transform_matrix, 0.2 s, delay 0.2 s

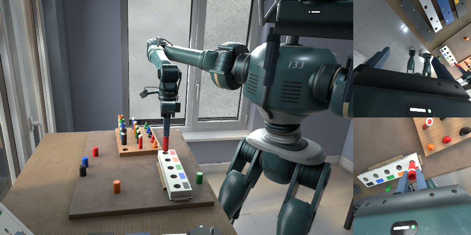R 324 -273 135, 1 0 -100, -65 -76 0, 20. L 508 226 423, 0 0 -100, 0 -100 0, 110. Base. Camera 950 371 509, -68 -65 -34, -70 71 4
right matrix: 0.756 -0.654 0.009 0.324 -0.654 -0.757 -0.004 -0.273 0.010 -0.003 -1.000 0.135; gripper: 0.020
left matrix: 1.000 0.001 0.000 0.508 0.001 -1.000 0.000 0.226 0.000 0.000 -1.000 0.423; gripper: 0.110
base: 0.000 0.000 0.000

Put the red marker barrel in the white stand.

right matrix: 0.709 -0.705 0.008 0.324 -0.705 -0.709 -0.005 -0.274 0.009 -0.002 -1.000 0.117; gripper: 0.014
left matrix: 1.000 0.001 0.001 0.508 0.001 -1.000 0.000 0.226 0.001 0.000 -1.000 0.423
